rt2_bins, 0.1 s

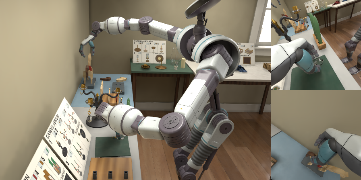R 795 -735 1100, -14 8 -99, 98 13 -13, 50, tips 21 23 153, 30 93 154, 6 93 155. L 534 113 827, -28 0 -96, 0 100 0, 37, tips 21 -28 154, 34 -85 155, 9 -87 154. Base. Camera 564 1438 1653, -8 -92 -37, -100 7 4

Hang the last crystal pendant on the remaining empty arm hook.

0 128 128 128 128 128 128 148 128 128 128 128 128 128 128 128 128 126 128 124 128 128 128 195 128 127 128 128 130 128 128 129 128 128 128 128
